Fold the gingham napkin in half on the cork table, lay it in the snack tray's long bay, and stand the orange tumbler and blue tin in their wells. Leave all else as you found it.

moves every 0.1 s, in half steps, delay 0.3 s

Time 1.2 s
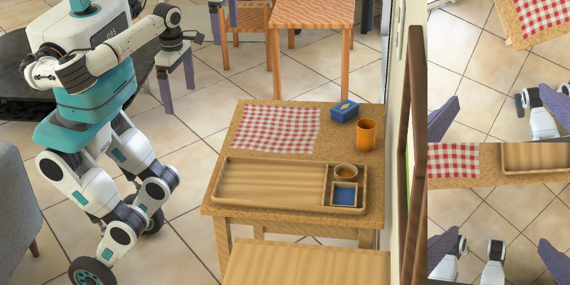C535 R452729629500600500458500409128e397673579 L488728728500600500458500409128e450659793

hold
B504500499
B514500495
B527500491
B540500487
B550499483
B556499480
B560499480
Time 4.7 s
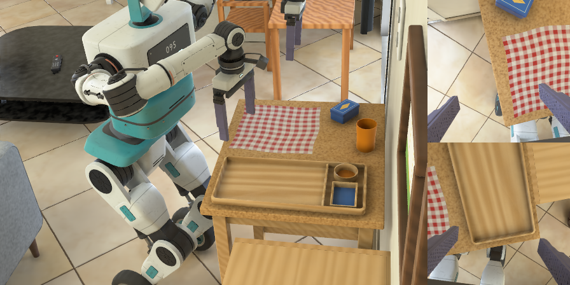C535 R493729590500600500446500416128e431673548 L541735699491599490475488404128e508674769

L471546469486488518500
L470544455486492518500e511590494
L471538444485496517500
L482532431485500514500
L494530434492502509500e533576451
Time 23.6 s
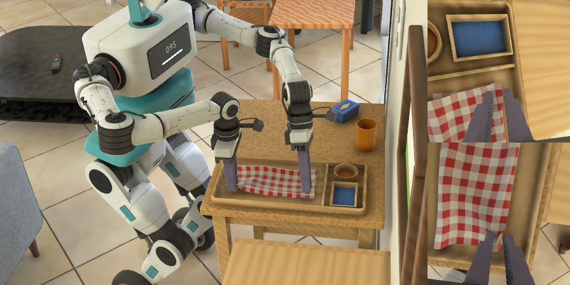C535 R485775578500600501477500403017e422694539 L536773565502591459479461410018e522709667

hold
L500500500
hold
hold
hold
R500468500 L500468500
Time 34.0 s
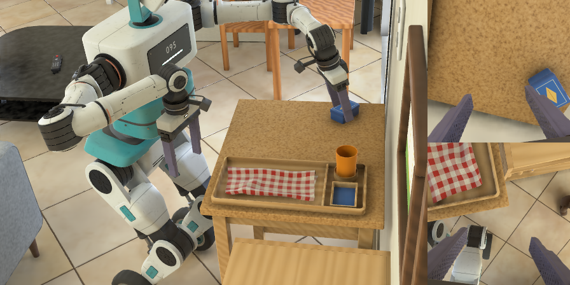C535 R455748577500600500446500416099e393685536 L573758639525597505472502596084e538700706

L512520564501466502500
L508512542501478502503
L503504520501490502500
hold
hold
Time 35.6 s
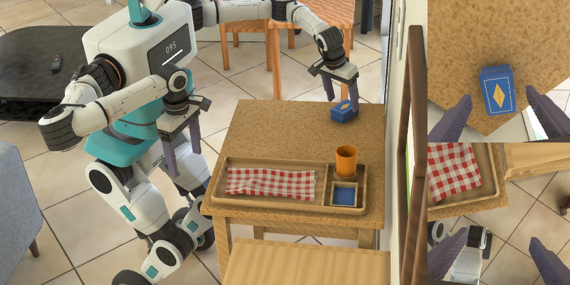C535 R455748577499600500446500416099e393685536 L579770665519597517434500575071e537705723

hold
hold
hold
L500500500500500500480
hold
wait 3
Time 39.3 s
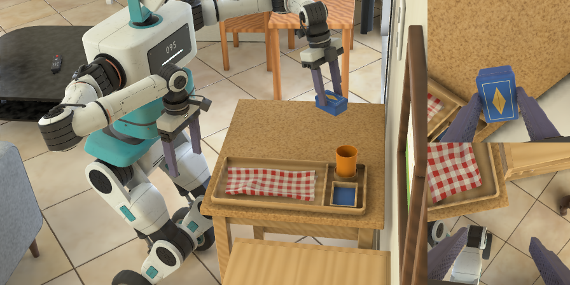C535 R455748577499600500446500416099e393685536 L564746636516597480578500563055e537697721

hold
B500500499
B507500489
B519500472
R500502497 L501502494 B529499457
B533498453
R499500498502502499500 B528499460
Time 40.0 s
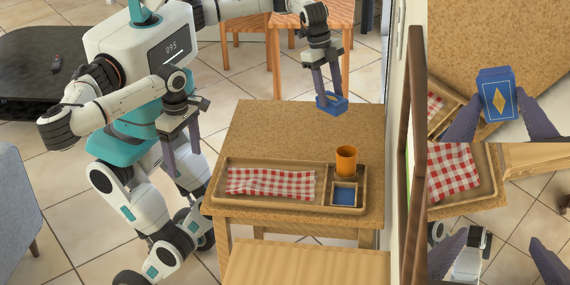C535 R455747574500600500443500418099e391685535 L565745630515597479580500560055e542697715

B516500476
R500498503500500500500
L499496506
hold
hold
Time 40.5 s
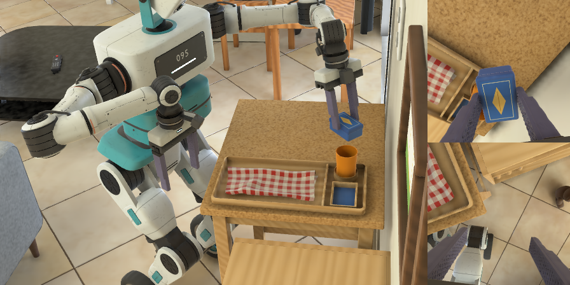C535 R453748562500600501433501426099e384685532 L569746604512597479587500550055e556697692

hold
hold
L495500471500514500500
L489500440500530500500
L484500414500544500500
L482498402499550498500
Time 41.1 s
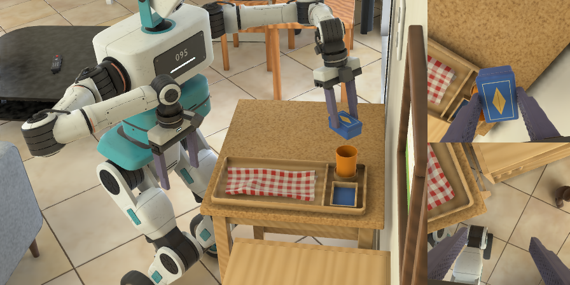C535 R452748563500600500433500426099e384685532 L569746606513597478587500550055e556697694

L480498396499552498500
L482498395497554500500
L483500404497552500500
L485506415498548497500
L489530440498532497500
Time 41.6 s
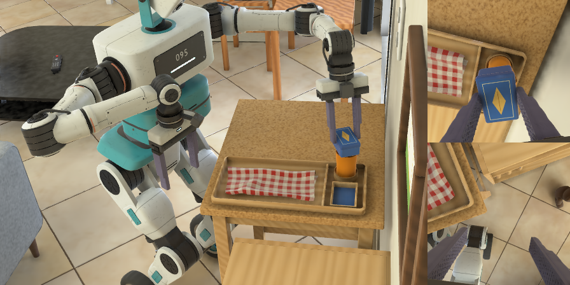C535 R452748563500600500433500426099e384685532 L565746583502597476599501512055e552696672

L495558468499512498500
L500572490
L502570499
L501564502
L500558500
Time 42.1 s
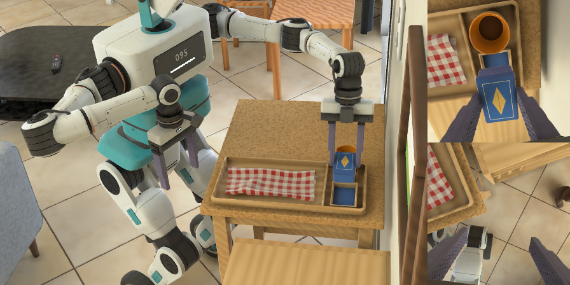C535 R452748563500600500433500425099e384685532 L561755564494597476597500477055e540700651

L500546500
L500532500500500500519
L500518500
hold
hold
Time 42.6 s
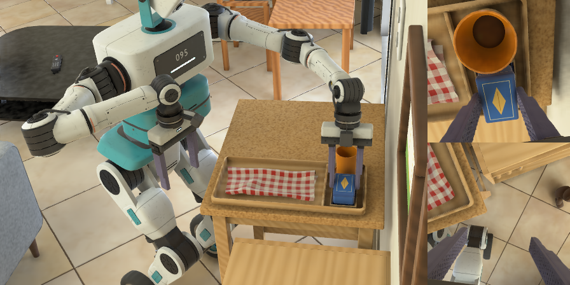C535 R452748563500600500433500426099e384685532 L561769564494597475597500477055e541706651

hold
hold
L502470509
L504438518
L504412525
L498404530500500500509
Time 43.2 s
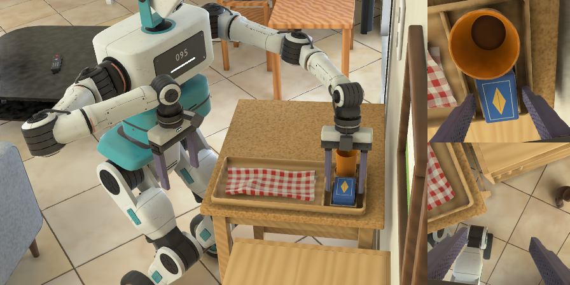C535 R452748563500600500433500426099e384685532 L561772564494597475597500477074e540707651

L475410537
L452424545501500502521
L435444550
L427460549501500502509
L437474539
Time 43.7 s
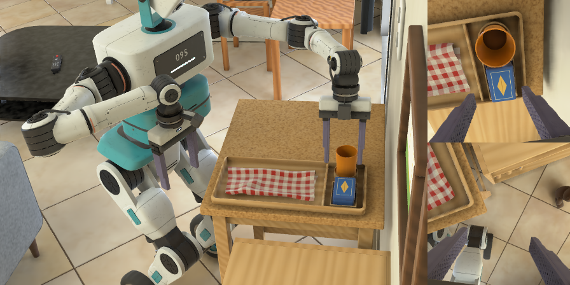C535 R452748563500600501433500426099e384685532 L558748572495597475597499477080e548696663

L457484526
L477494513
hold
hold
hold
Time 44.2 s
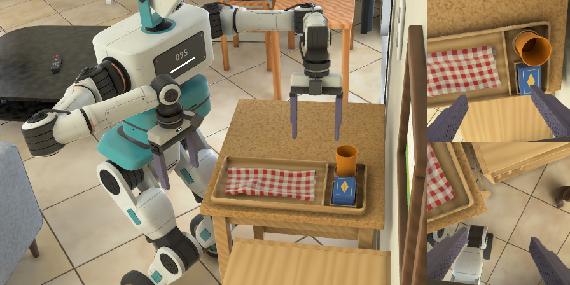C535 R452748563500600501433500426099e384685532 L543739582495597475597500478100e551694671

hold
hold
hold
L500500497
hold
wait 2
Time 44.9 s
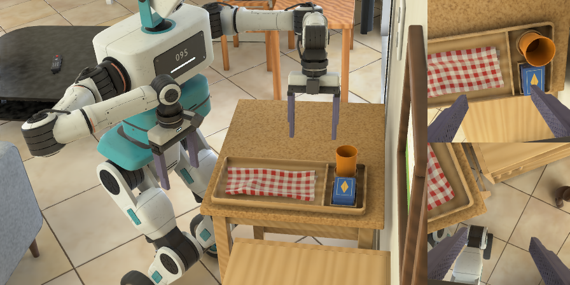C535 R452748563500600500433500426099e384685532 L543739582494597475597500478100e551695671

hold
hold
hold
hold
hold
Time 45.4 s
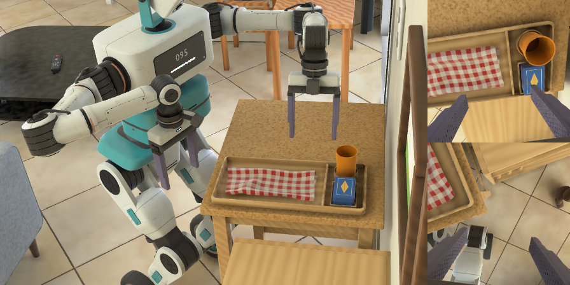C535 R452748563500600500433500426099e384685532 L543739582494597475597500477100e551694671

hold
hold
hold
hold
hold
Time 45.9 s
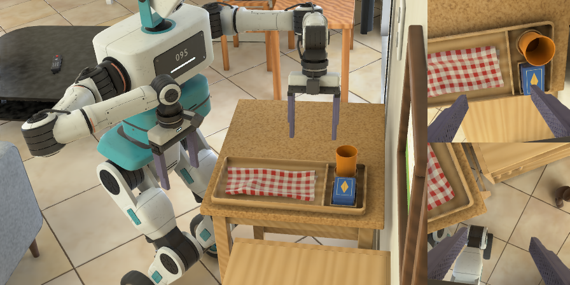C535 R452748563500600500433500426099e384685532 L543739582494597475597500478100e551694671

done
